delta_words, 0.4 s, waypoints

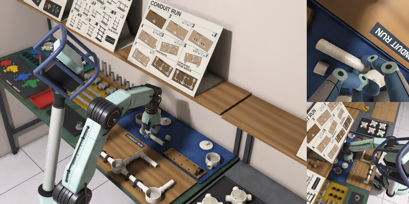R -8 1256 1466, 0 100 0, -76 0 66, 23, tips 0 27 108, 15 6 148, -15 6 148. Base. Camera 1294, 0 58 81, 100 0 0

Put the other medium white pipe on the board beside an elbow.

R left 53 up 32 away 7 tipaway 2 cw 25 tipright 1 close 15t500500500i479499490m521498490 B500500500
